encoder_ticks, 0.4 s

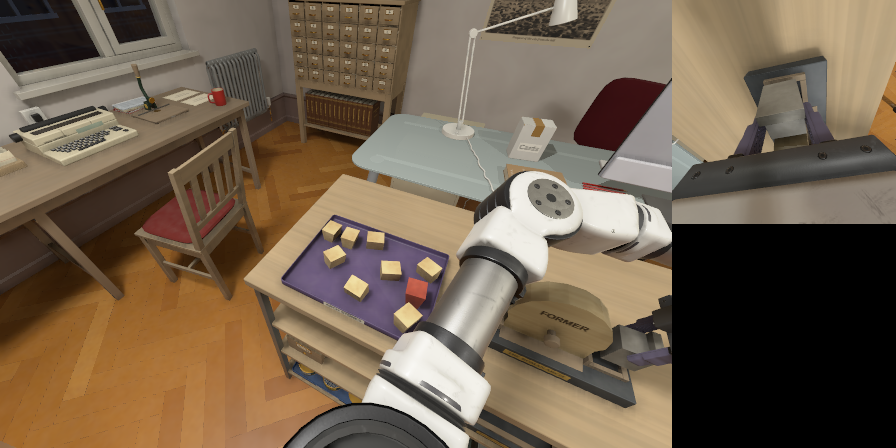R joints 18 106 106 80 79 87 8, 605 -463 108, 14 15 -98, -97 22 -10, 50. Torso joints 621. Base. Camera 250 21 618, 70 19 -68, 26 -97 0
2253,3251,3250,2953,2944,3040,2138,50,621,0,0,2048

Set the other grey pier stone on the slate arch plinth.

2248,3246,3255,2962,2950,3032,2135,38,621,0,0,2048
